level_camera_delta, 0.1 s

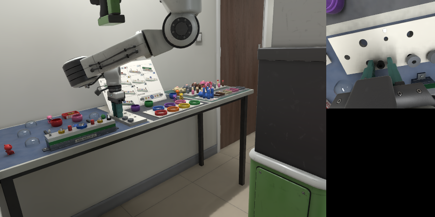R -256 342 1143, 0 100 0, 63 0 -78, 33. Base. Camera 1171, -2 27 96, 100 7 0

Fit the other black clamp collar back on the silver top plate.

R500500500500500500467 B500500500
